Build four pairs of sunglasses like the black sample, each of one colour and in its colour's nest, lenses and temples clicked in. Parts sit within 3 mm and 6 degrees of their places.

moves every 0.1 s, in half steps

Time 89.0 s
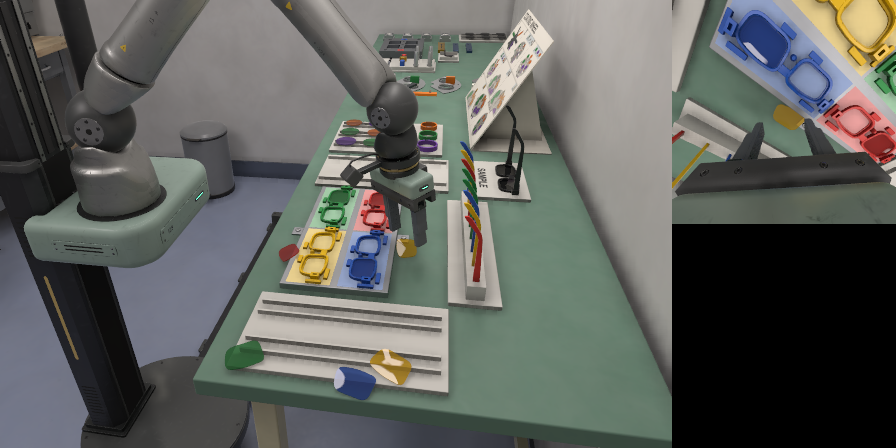C531 R527621443515599504445505584058e456505471

R502498504517576490500
R502500504518570492500
R503502503516560492500
R501500502511544495500
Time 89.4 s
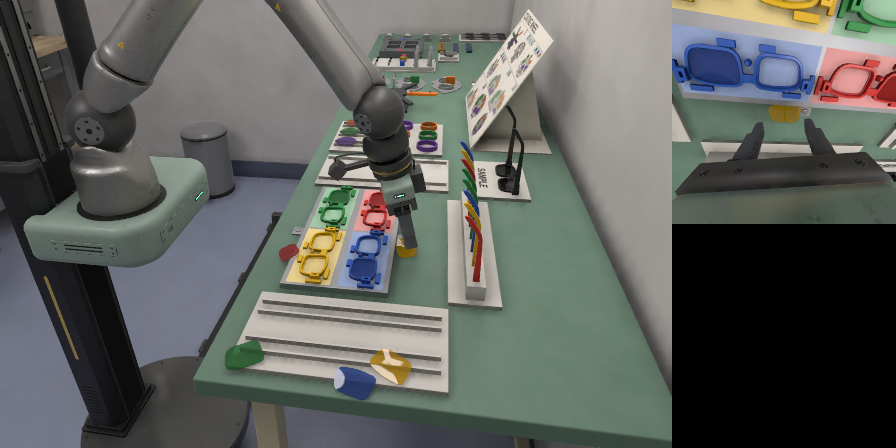C531 R528621443525597506501494600058e454503471

R500498500507526497500
R501500502504512498500
hold
hold
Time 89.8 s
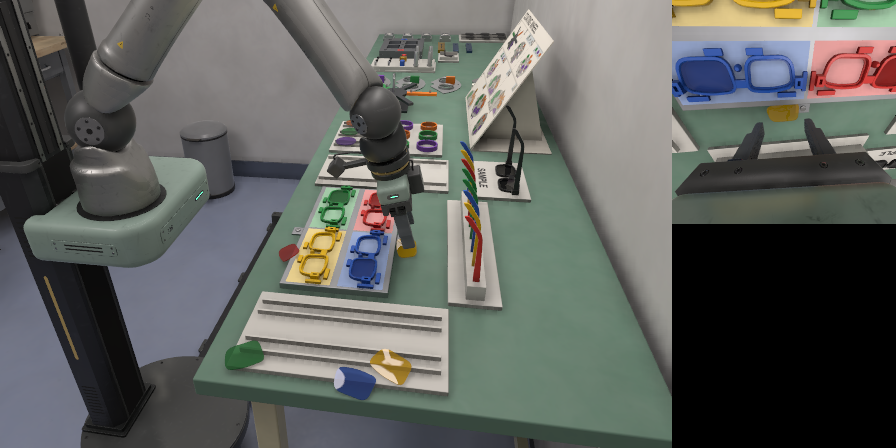C531 R528621444526596506509491599058e454503472

hold
R502510499498500501500
R505520502496500500500
R508526503496500500500
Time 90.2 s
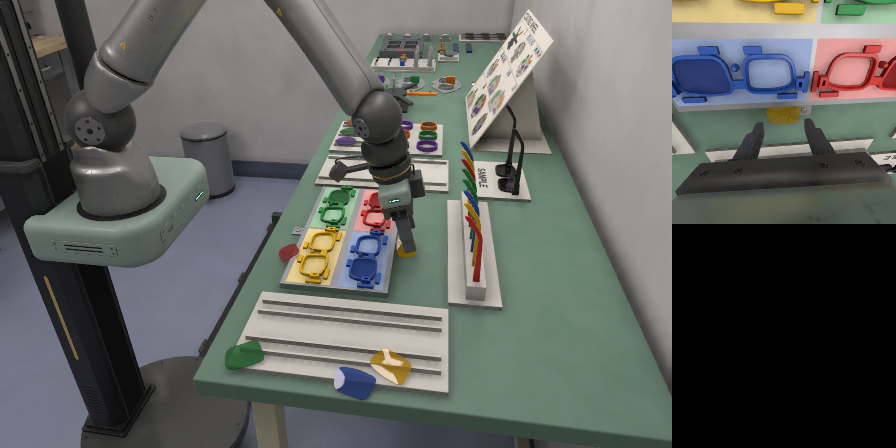C531 R529624444526596504509494599058e455504472

R505526502
R504522500497500499500
R504514500
hold
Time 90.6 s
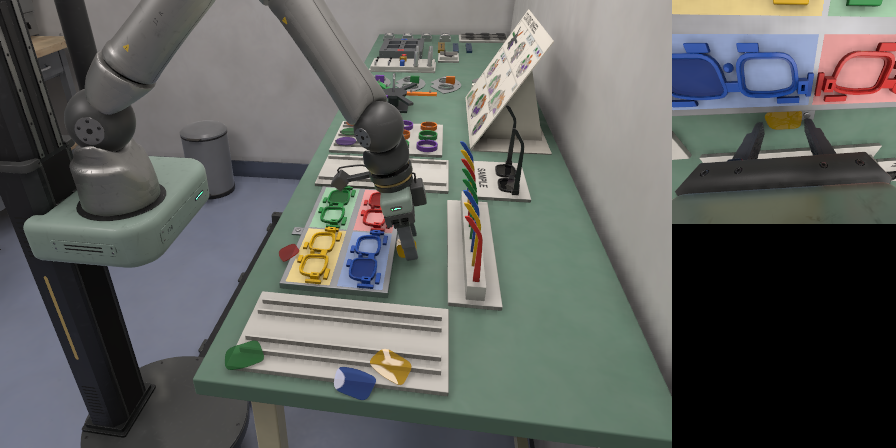C531 R529627444527596503509495599057e458507472

hold
R501504502500500500489
hold
hold
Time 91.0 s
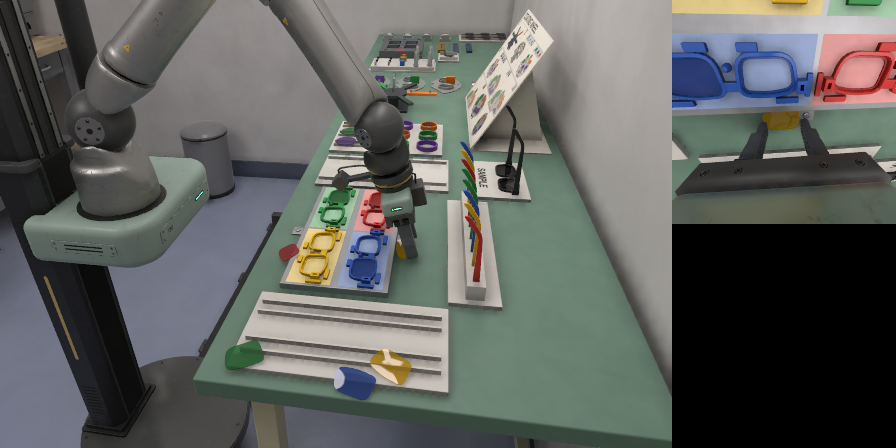C531 R529627444527596503509495599046e458507472

hold
hold
hold
R500502500500500500515
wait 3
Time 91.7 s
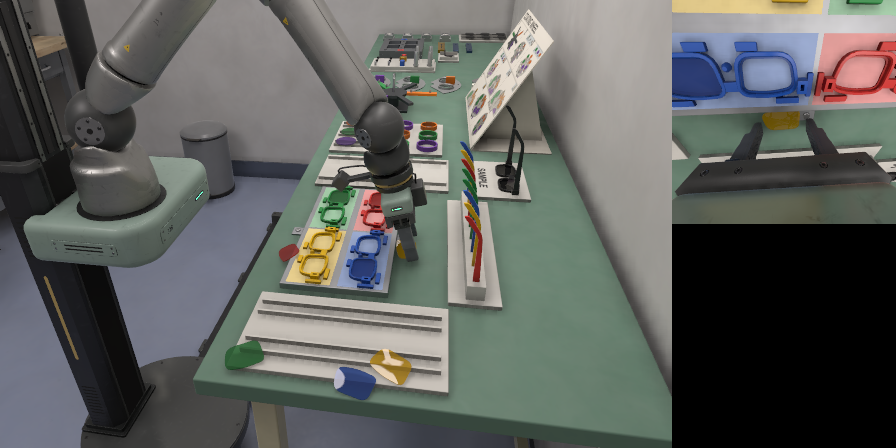C531 R530628444527596502509495599061e458507473

R497494499
R495482498
R491470500
R491468500
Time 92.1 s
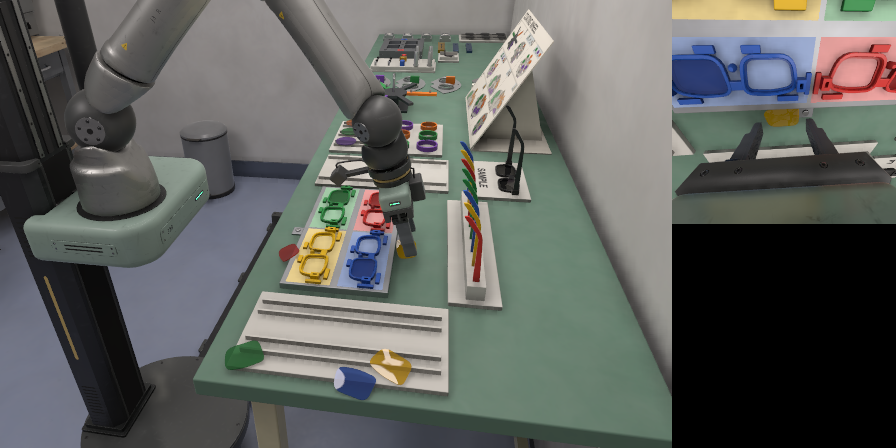C531 R528624444527596503509495599061e455505473

R496478500
R497490499
hold
hold
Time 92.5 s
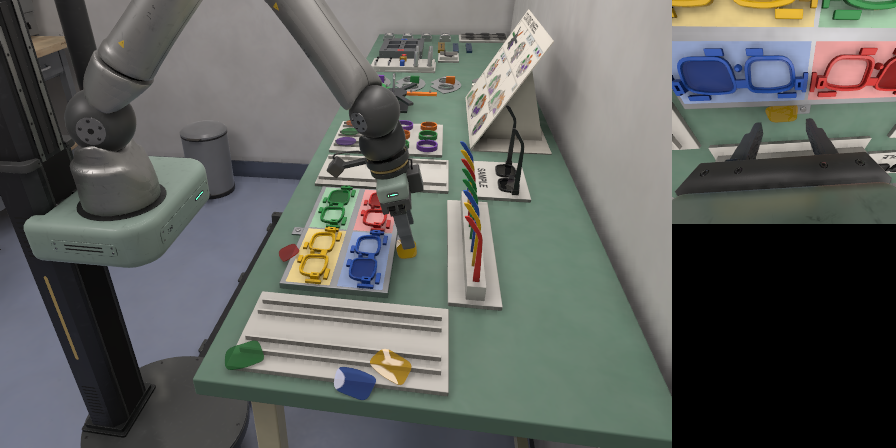C531 R528621444527596502509495599061e454503474

R500498500498492501481
R499496498495480504500
R498496496490460507500
R498498496485444507500
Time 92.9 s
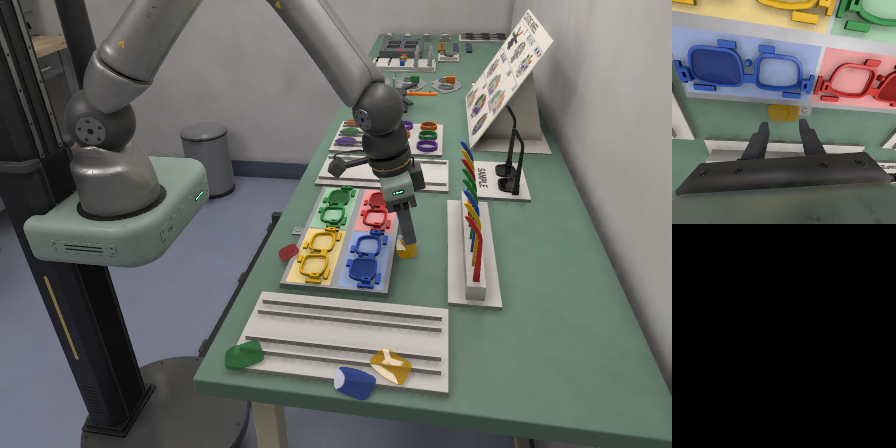C531 R527620443523597503492499600042e454503473

R497500495485432509500
R497502493484424512500
R495504494486422513500
R496500495488422512500
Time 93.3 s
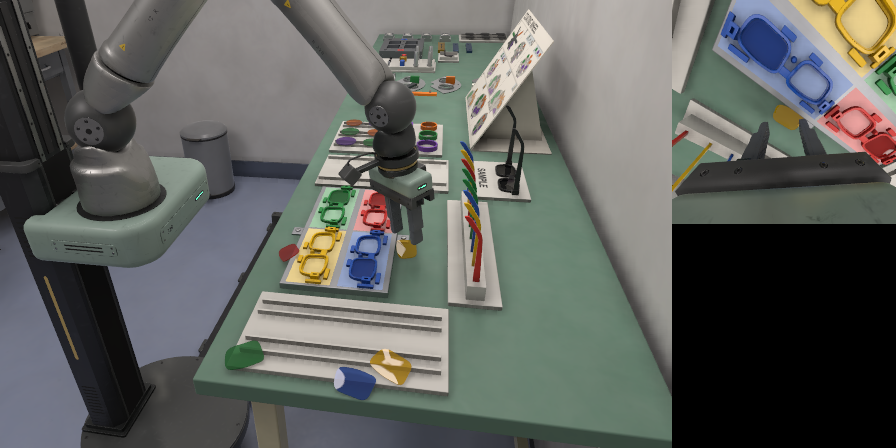C531 R527621442515599502446507584042e455505470

R497500495490422511500
R497502495492422512500
R497502493494428511500
R497500495496436511500
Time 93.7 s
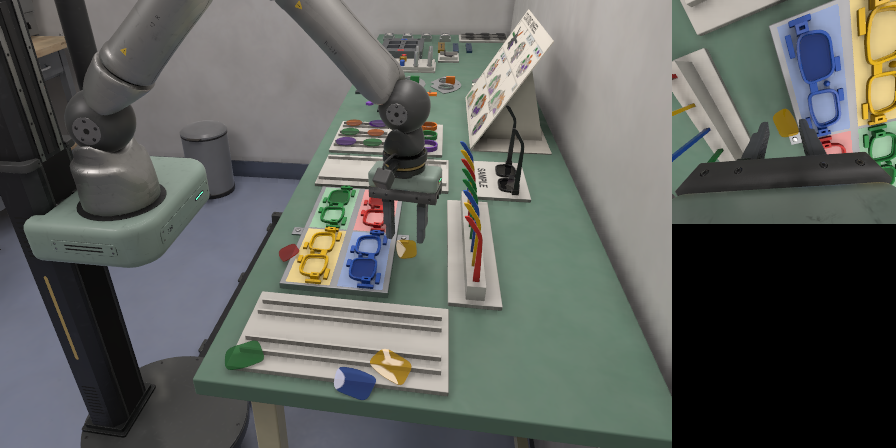C531 R526621441504600500405504532042e457506466

R498500496499454507500
R499500498500472504500
hold
R499500503500496500500
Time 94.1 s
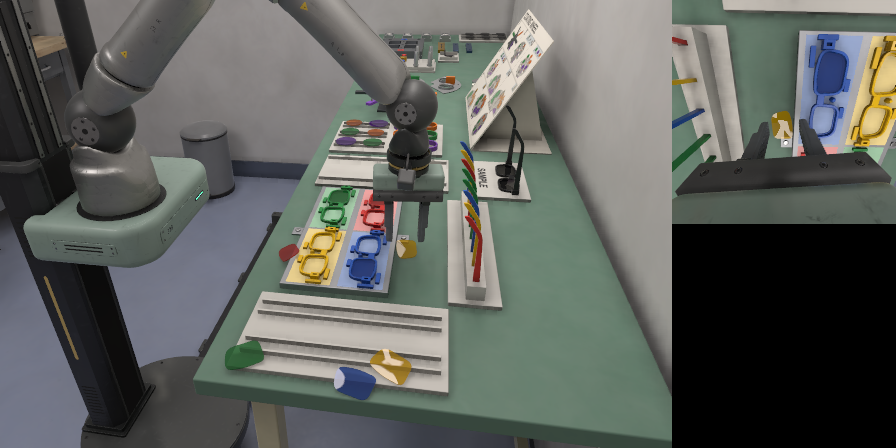C531 R526621440500600500400500507042e458507464

R500500500
hold
R500502500500502500466
R501510502
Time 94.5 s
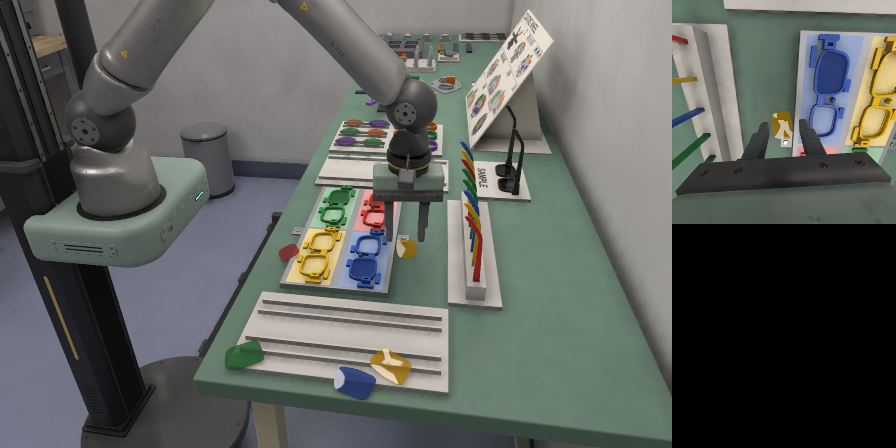C531 R526621440500600500400500507041e458507464

R503520503500500500500
R503526503
R503526501
R500520500
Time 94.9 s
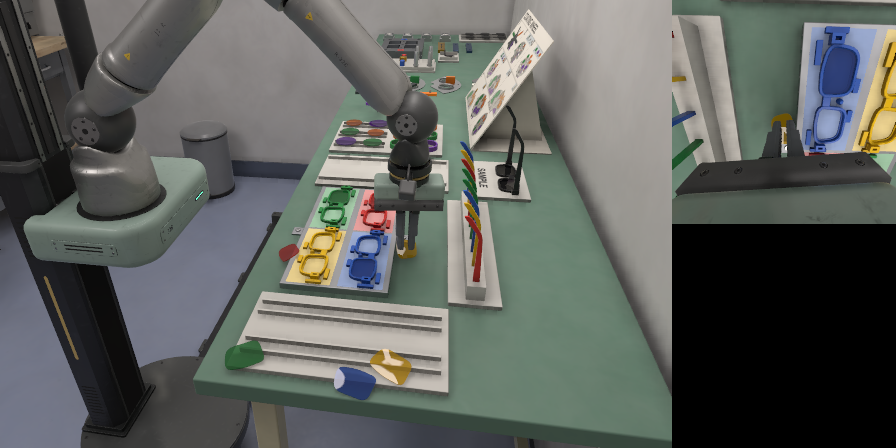C531 R526625441500600500400500507007e460510464

R500514500
R500508500
R502506499
R505504497
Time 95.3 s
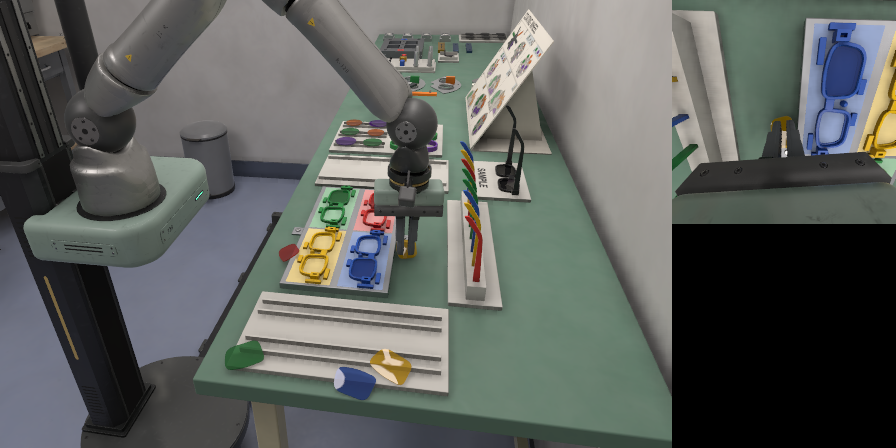C531 R526628441500600500400500507007e461511464

R509504496
R513504494
R512504497
R507502506
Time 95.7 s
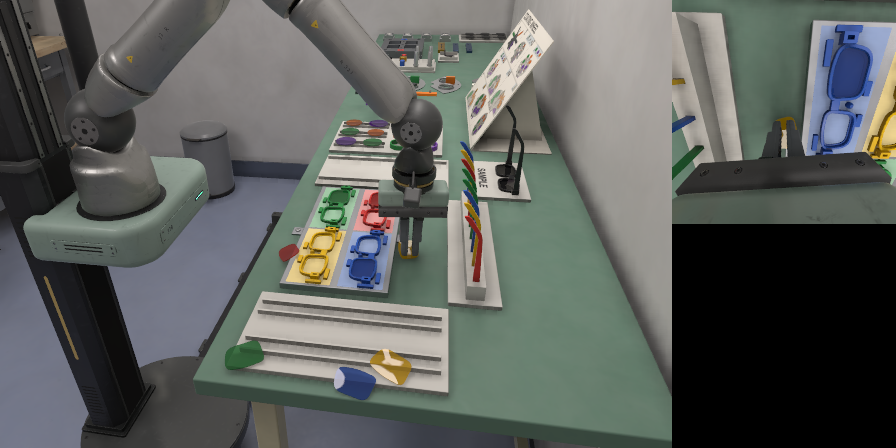C531 R528628440500600500400500507007e462512463

R502502514
R501504517
R500508515
hold
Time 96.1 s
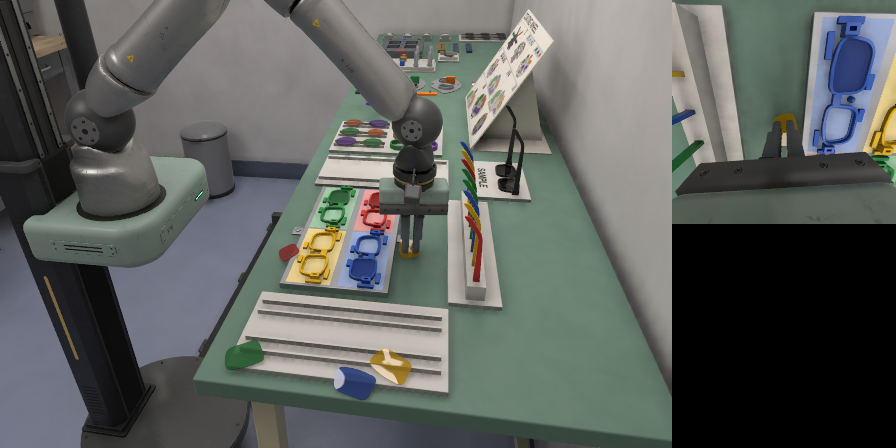C531 R528628442500600500400500507007e462512465

hold
hold
R502508508
R505508506
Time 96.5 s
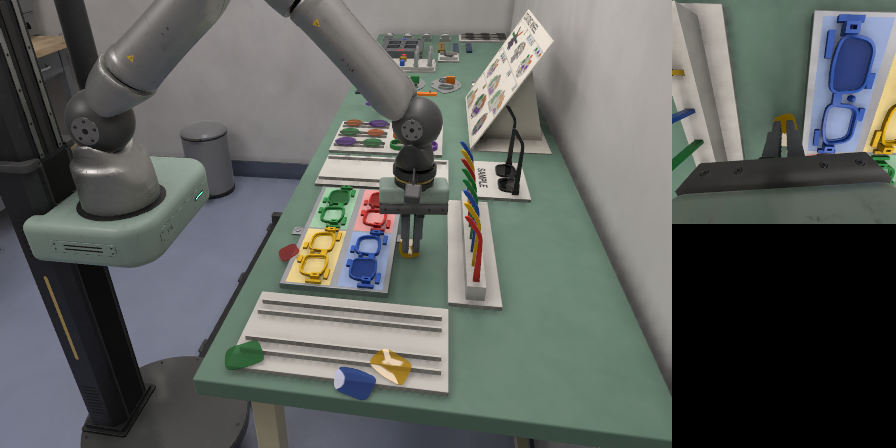C531 R529628442500600500400500507007e462512465

R509508505
R512508501
R513508500
R511506499
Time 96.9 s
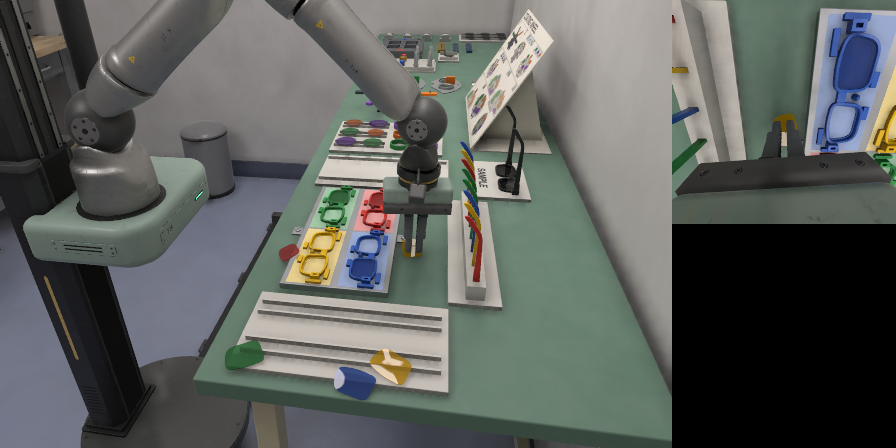C531 R530628442499600500400499507007e463513465

R506502499
R504492500
R504480498499500498535
R501470497
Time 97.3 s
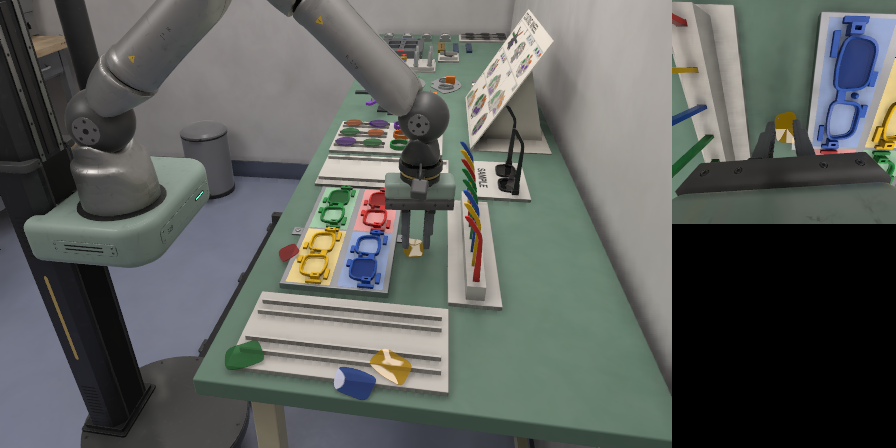C531 R531625442500600500400500507039e462512465

R500470500
R500482500
hold
hold
hold
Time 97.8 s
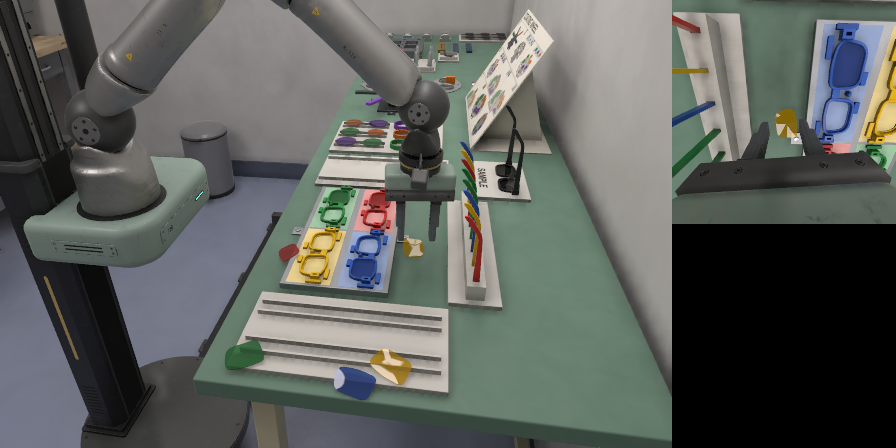C531 R531622442500600500400500507042e461510465

R498510501502500504497
R496520502504500505500
R498526501504500505500
R498526501
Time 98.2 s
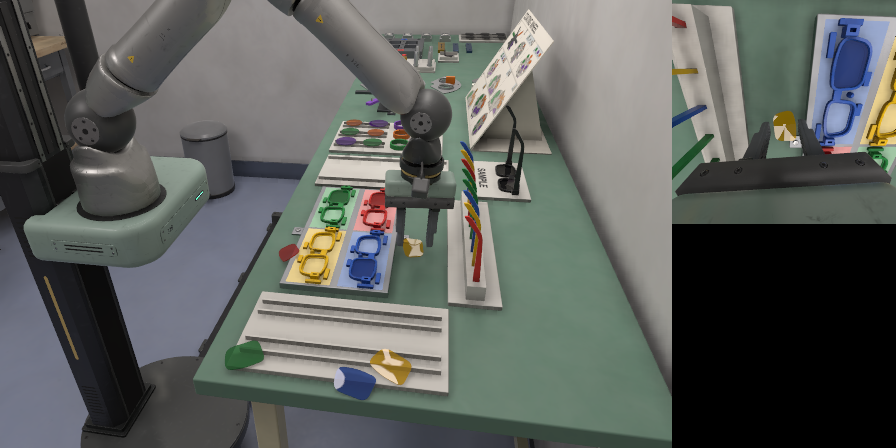C531 R530625442497600502400497507039e463513464

R498522501
R498512501
R500506500
hold
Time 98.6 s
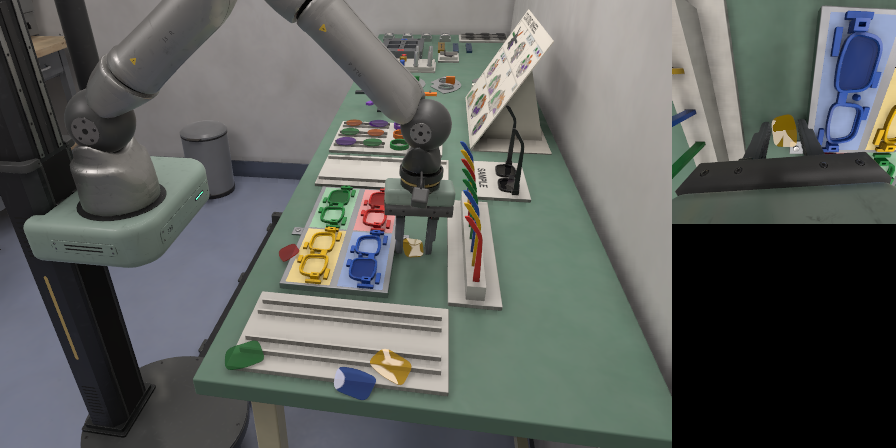C531 R530628442497600502400497507039e464514464

hold
hold
R500500500500500500492
hold
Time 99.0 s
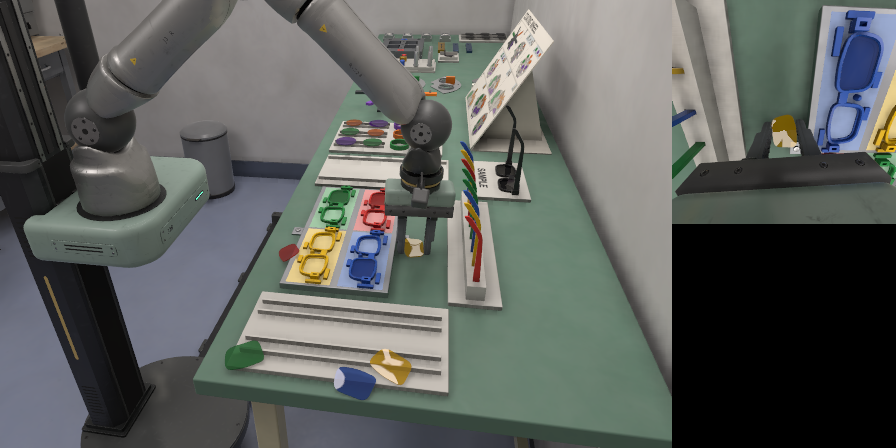C531 R530629442497600502400497507034e464514464

hold
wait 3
R500488500
R497474499500496500500
R489462501502480499500
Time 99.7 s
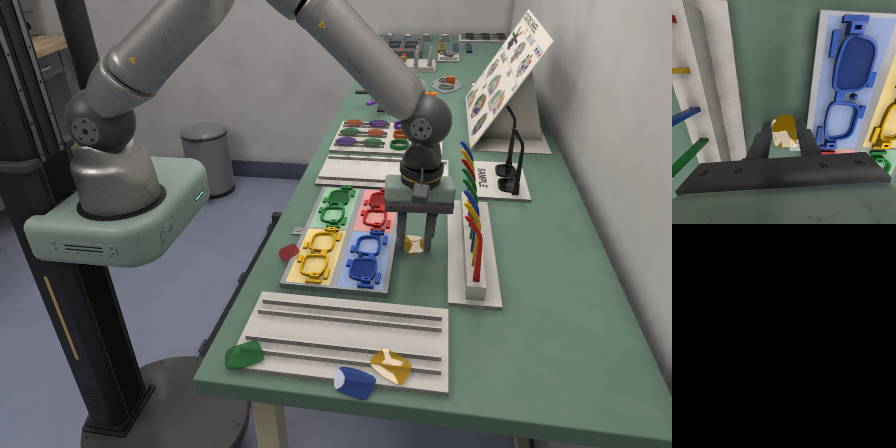C531 R530626442497600502400497505034e463513464

R482460504502460499500
R474472505502442499500e468472478
R467488504504428498500e468476473
R464496503505422496500e469478475
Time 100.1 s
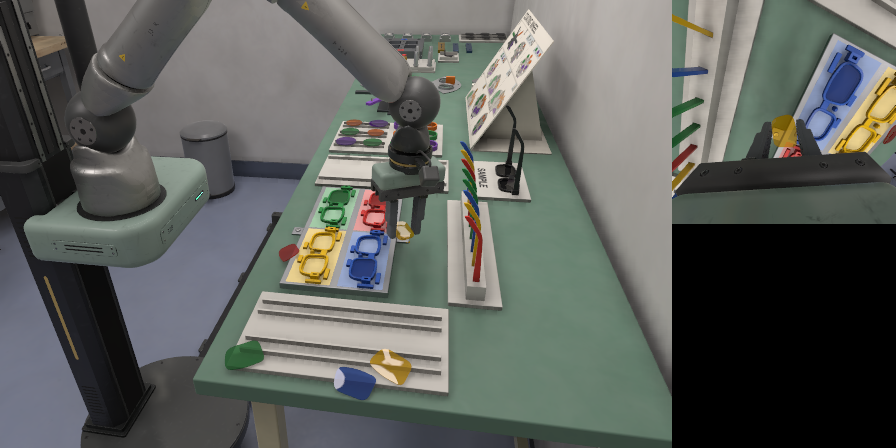C531 R524620443497600503407499464034e456507460

R463498506503420497500
R463500506501420497500
R463500506503420497500
R463498506503418497500
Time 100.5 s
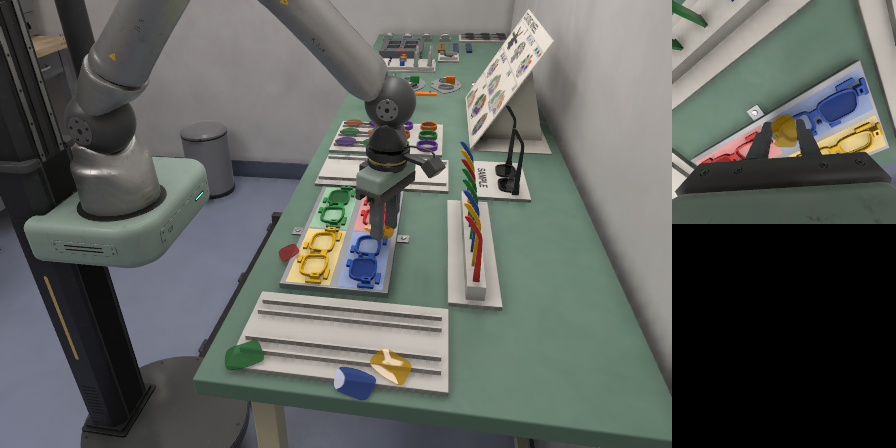C531 R516620445498600504446502416034e449502455

R462498504503418497500
R465500505503420497500
R463500506503420497500
R463500506501420497500
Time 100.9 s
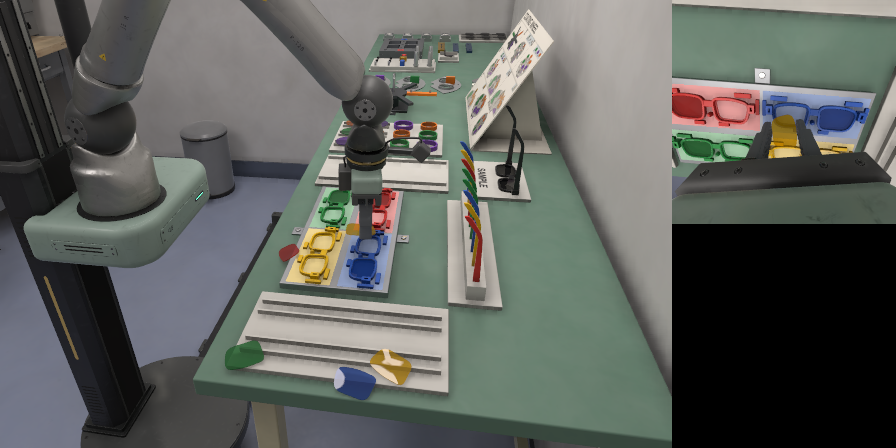C531 R509619446499600505498504400034e443499451

R463498506500420496500
R463500506502420495500
R463500506502420495500
R465500505502418495500
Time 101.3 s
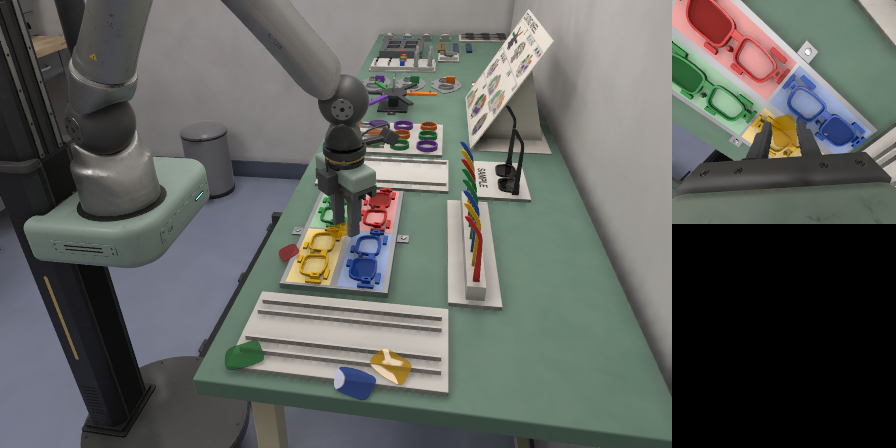C531 R500619447500600505557504418034e436496447

R465498505500420496500
R467498504500426496500
R469500505501436497500
R479500503501454497500e481498482
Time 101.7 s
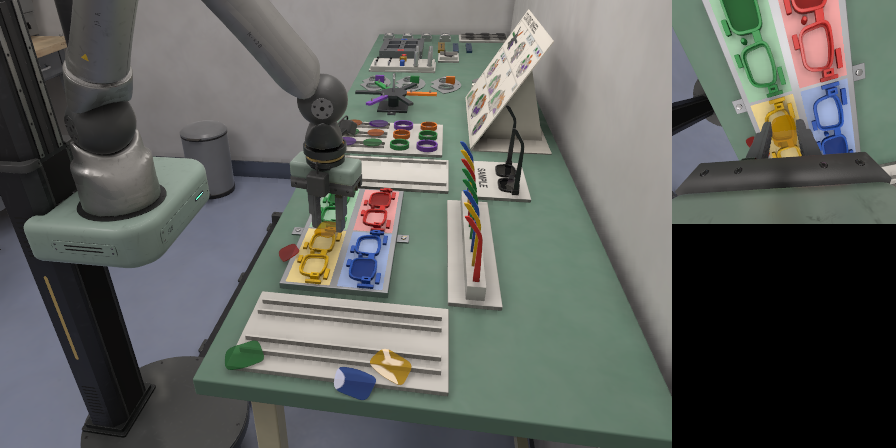C531 R492619448500600505595501469034e430494444

R487500501501472497500
R494500501500486500500
hold
R500500500500500500500
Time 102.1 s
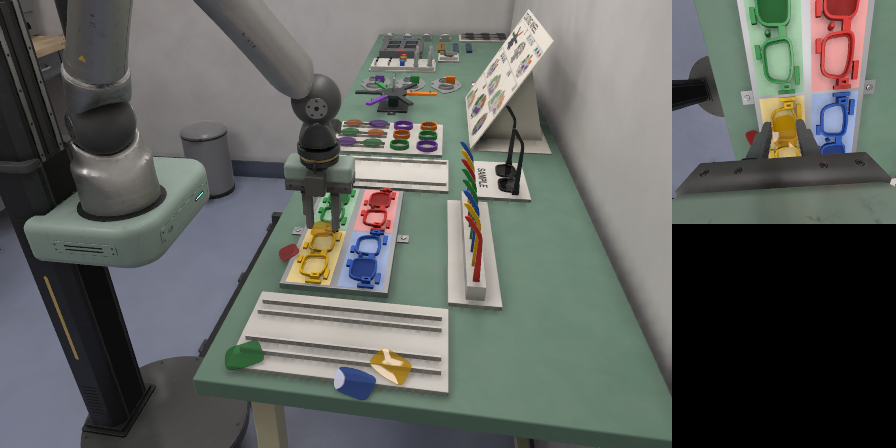C531 R490619449500600506598501482034e428494442

hold
R500502500
R500508500
R499516498
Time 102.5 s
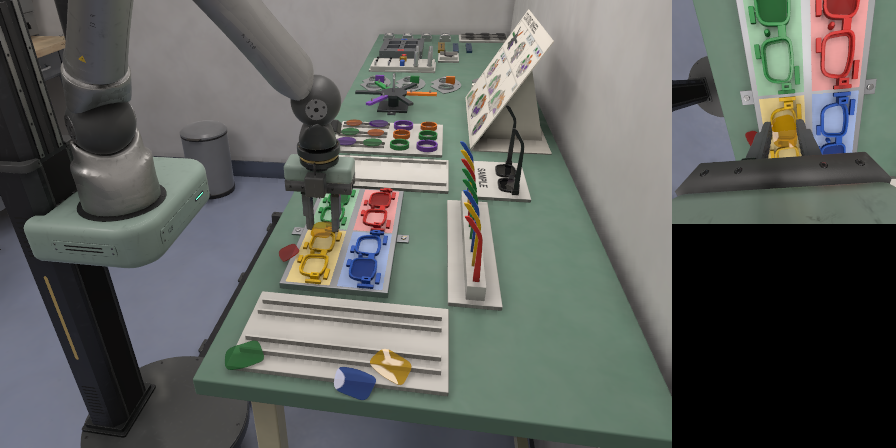C531 R490619449501600506598500482034e429494442

R500520500
R500520500499500498500
R500516500
R500510500
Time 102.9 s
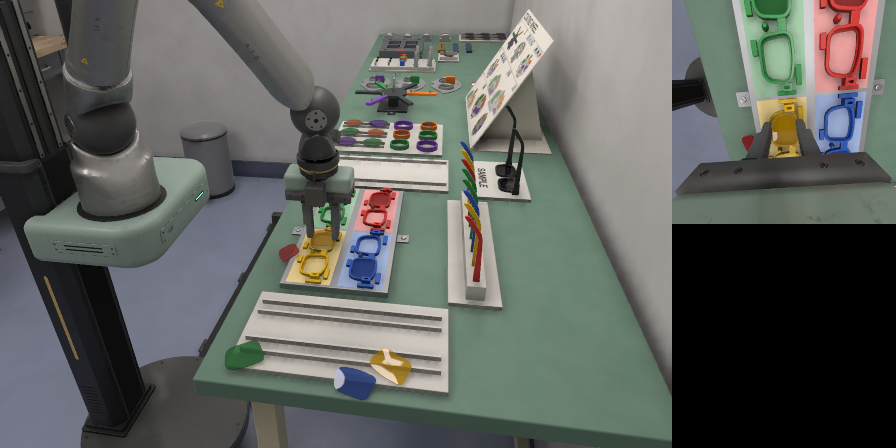C531 R490624449501600505598500482034e431496441

hold
R500500500500500500510
R500500500500500500505
hold
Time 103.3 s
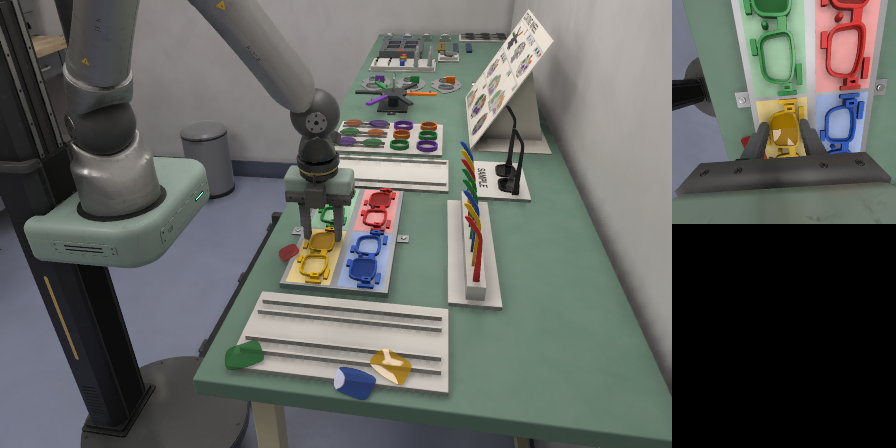C531 R490624449501600505598500482043e432496441

hold
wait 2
R500498500
R502496499500500500469
R498496492494500501500
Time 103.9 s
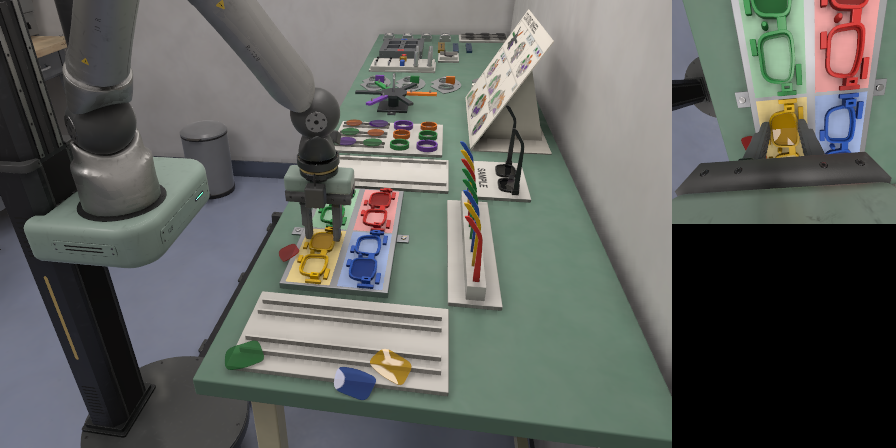C531 R490624449501600505598500482038e431496441

R496500486490500502500
R498504492492500502500
R500506496
R500508500
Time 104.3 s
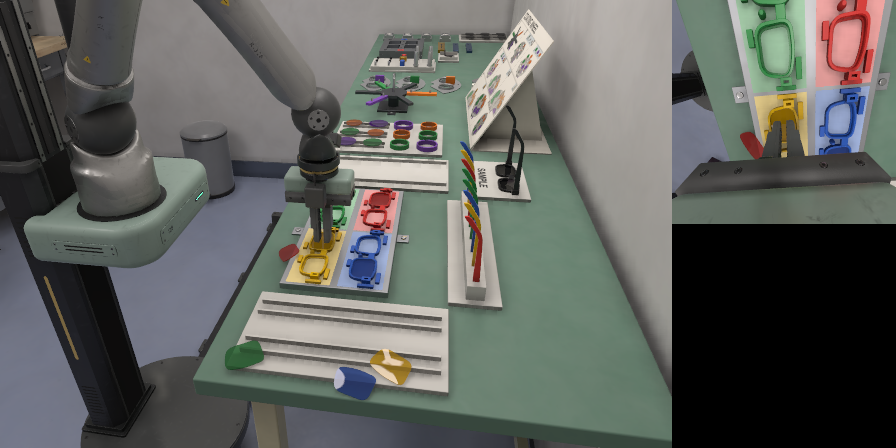C531 R490625447500600500598500482007e433496443

R500510500
R500514500
R500518500
R500522500
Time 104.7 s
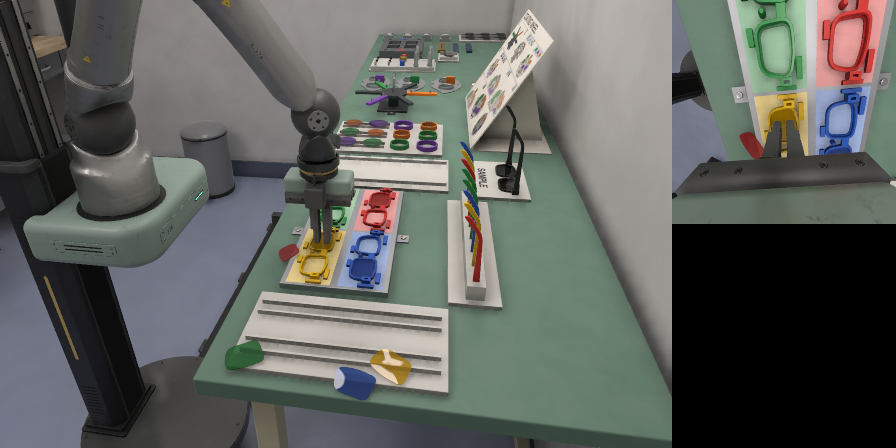C531 R490625447501600500598499482007e433496443

R500522500
hold
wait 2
R500510500
R498498496
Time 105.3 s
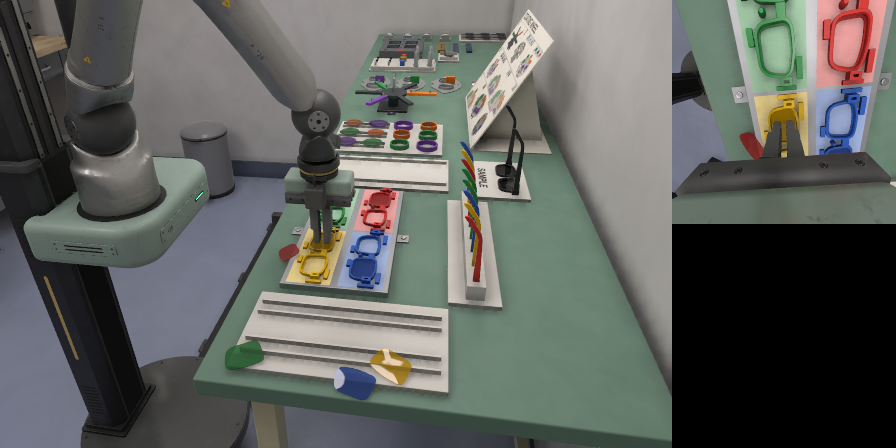C531 R490625447500600500598500482007e433496443

R492480477504510498500
R485464454506522499536
R476470429510532498500
R471488414513538499500
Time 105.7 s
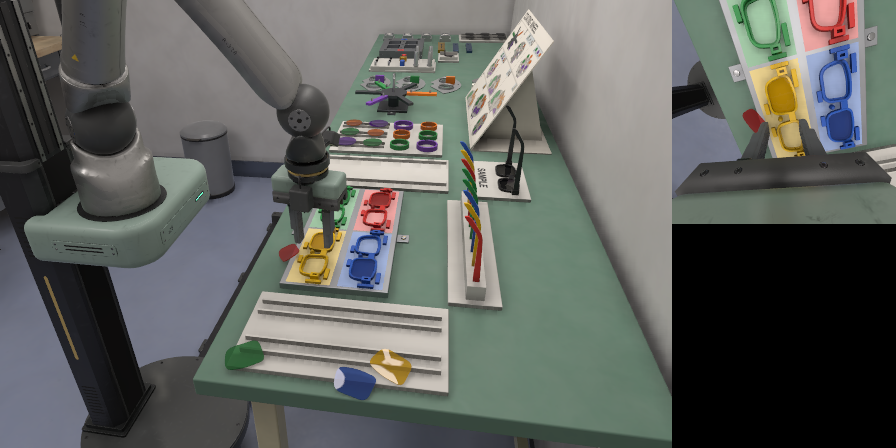C531 R486619435502600505593500463043e425494440

R467496405513542500500
R467498405513544500500
R468500407513544500500
R468502407514542502500
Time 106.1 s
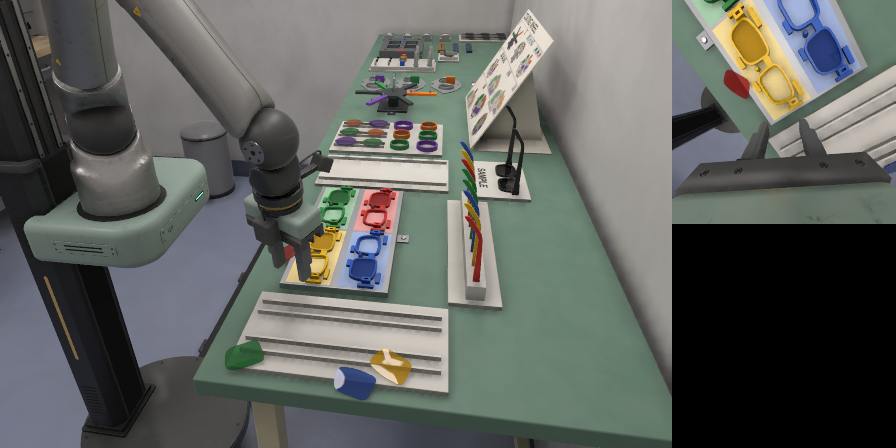C531 R479619416505599514578505438043e418496430

R467500405512542503500
R467500405513542505500
R468500407516542506500
R470500406516542506500
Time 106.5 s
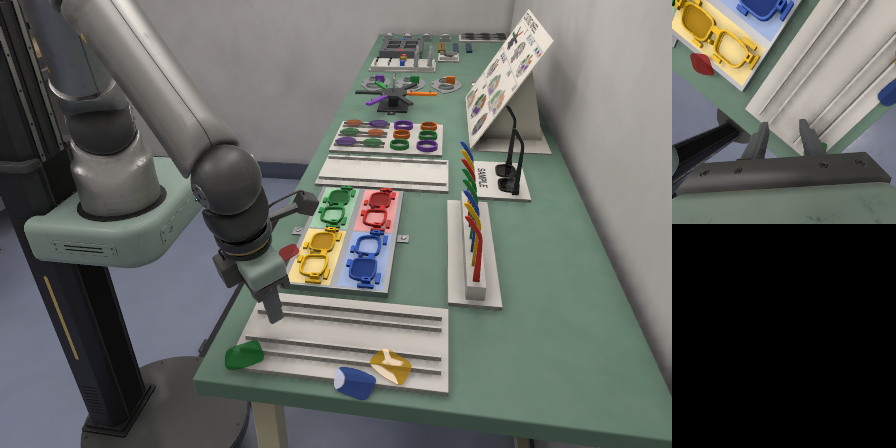C531 R471619392508597525550517415043e413501420

R469500413513538505500
R474500424511532506500
R482500447509522505500
R489500467504514505500
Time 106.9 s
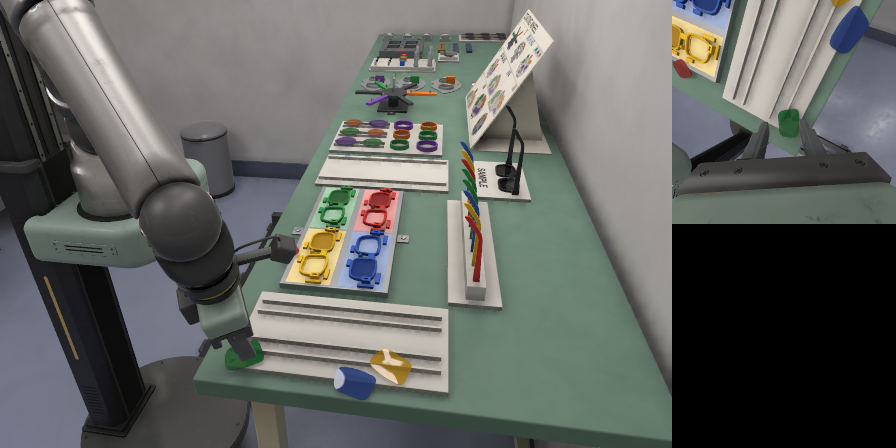C531 R466619378510595531530526408043e411507412

R496500486501508502500
R500502496500502500500
hold
hold
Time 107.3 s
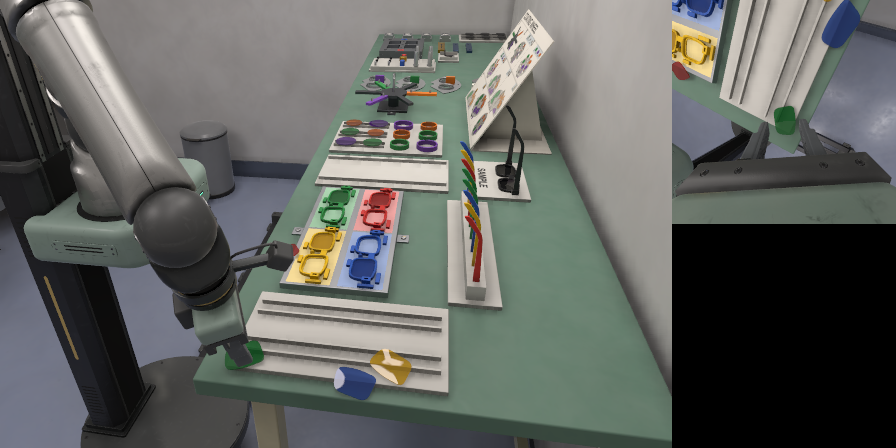C531 R465619377511595531528527408043e411508411

R499508503492498506500
R498518505485496509500
R501526506483496510500
R497530503487496510500
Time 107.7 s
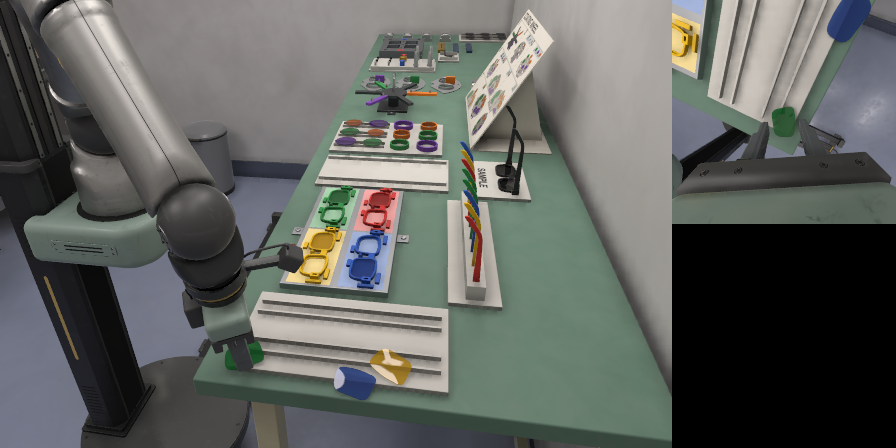C531 R465623377503598521529519406043e415506414

R500524504492498506500
R499514503
R499506503
hold
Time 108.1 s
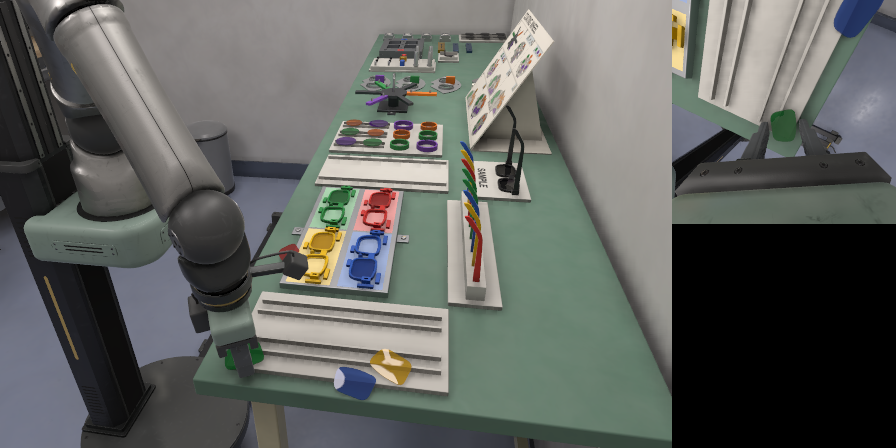C531 R465626378502598519529517406043e417507414

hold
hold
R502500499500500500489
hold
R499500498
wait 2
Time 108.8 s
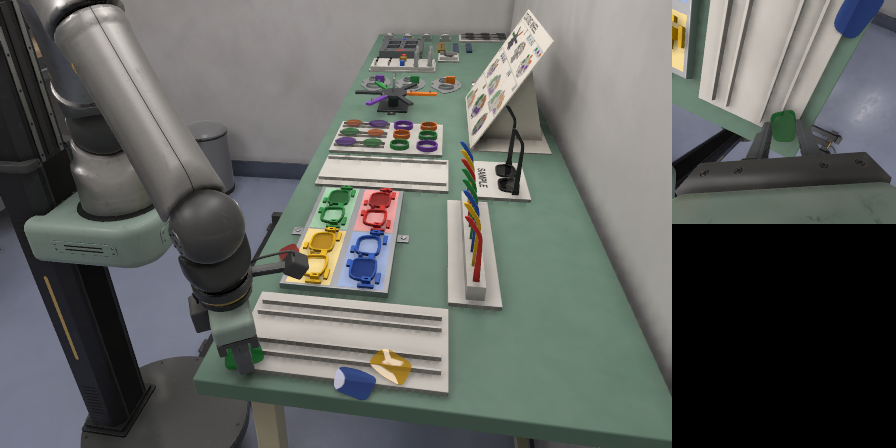C531 R465626378502598519529518406034e417507414

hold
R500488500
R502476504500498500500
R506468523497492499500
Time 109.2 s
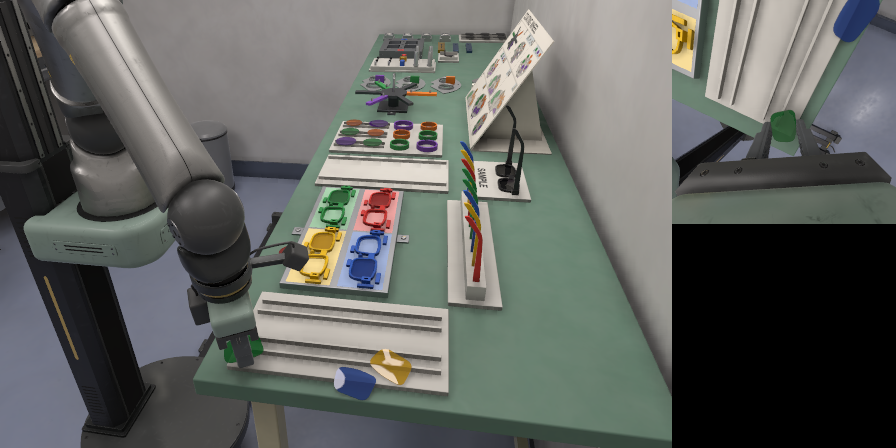C531 R465623379502598519530517406034e416506415

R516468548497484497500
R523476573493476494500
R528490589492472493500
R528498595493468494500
